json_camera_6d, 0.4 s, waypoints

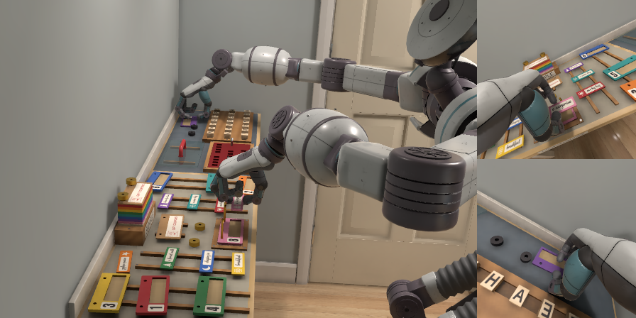R -173 -152 2305, -2 98 21, -100 -2 -3, 12, tips 24 35 133, 26 81 135, 9 54 93. L -4 109 1460, -4 87 49, 100 6 -2, 10, tips 24 -36 133, 27 -78 136, 8 -55 81. Base. Camera 681, 4 -94 -35
{"right": {"position": [-0.173, -0.152, 2.305], "rotation": [0.026, 0.214, -0.977, -0.999, -0.019, -0.030], "gripper": 0.012, "thumb": [0.024, 0.035, 0.133], "index": [0.026, 0.081, 0.135], "middle": [0.009, 0.054, 0.093]}, "left": {"position": [-0.004, 0.109, 1.460], "rotation": [0.045, -0.488, 0.872, 0.998, 0.059, -0.018], "gripper": 0.010, "thumb": [0.024, -0.036, 0.133], "index": [0.027, -0.078, 0.136], "middle": [0.008, -0.055, 0.081]}, "base": [0.000, 0.000, 0.000]}

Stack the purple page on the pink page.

{"right": {"position": [-0.173, -0.153, 2.306], "rotation": [0.025, 0.214, -0.977, -0.999, -0.020, -0.030], "gripper": 0.012, "thumb": [0.025, 0.036, 0.133], "index": [0.026, 0.082, 0.135], "middle": [0.009, 0.055, 0.093]}, "left": {"position": [-0.007, 0.156, 1.458], "rotation": [0.048, -0.486, 0.872, 0.998, 0.058, -0.023], "gripper": 0.000, "thumb": [0.024, -0.039, 0.132], "index": [0.027, -0.074, 0.134], "middle": [0.008, -0.054, 0.081]}, "base": [0.000, 0.000, 0.000]}
